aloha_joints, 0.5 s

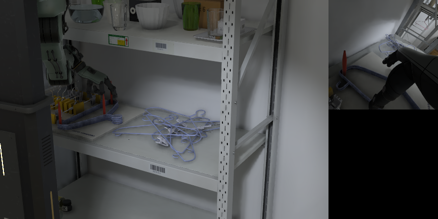R joints -32 46 50 -42 -101 111, 726 219 101, 21 -4 -98, 13 -99 7, 115, tips 19 -13 147, 31 123 150, 8 125 150, -13 48 79. Torso joints 607. Base. Camera -1274 -1101 901, 84 41 -35, 44 -90 -1
[-0.551, 0.804, 0.867, -0.738, -1.767, 1.943, 1.00, 0.019, -0.013, 0.147, 0.031, 0.123, 0.150, 0.008, 0.125, 0.150, -0.013, 0.048, 0.079, 0.607, 0.000, 0.000, 0.000]

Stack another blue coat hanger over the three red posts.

[-0.476, 0.732, 1.037, -0.722, -1.700, 1.657, 0.86, 0.019, -0.003, 0.149, 0.031, 0.118, 0.150, 0.008, 0.117, 0.150, -0.013, 0.049, 0.079, 0.607, 0.000, 0.000, 0.000]
